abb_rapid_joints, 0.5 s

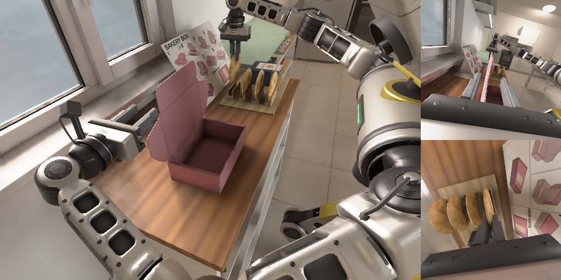R joints 104 46 -87 51 89 -106 94, 540 -419 183, 0 0 -100, 100 1 0, 10. L joints 64 45 -41 71 146 -75 112, 532 169 262, 4 -100 0, -100 -4 1, 43. Torso joints 282. Base. Camera 199 489 525, 37 -69 -63, -90 -43 -5
T_ROB_R: MoveAbsJ [104.0,46.1,-86.8,50.7,89.4,-106.5,94.3], vmax, fine, tool0;
T_ROB_R: g_MoveTo 9.9;
T_ROB_L: MoveAbsJ [63.7,44.8,-41.0,71.4,146.0,-75.5,111.9], vmax, fine, tool0;
T_ROB_L: g_MoveTo 43.2;
Set_torso [281.6];
Set_base [0.0,0.0,0.0];

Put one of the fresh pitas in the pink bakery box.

T_ROB_R: MoveAbsJ [103.8,45.6,-84.6,59.5,90.8,-108.1,104.0], vmax, fine, tool0;
T_ROB_R: g_MoveTo 6.9;
Set_base [0.0,-0.1,0.0];
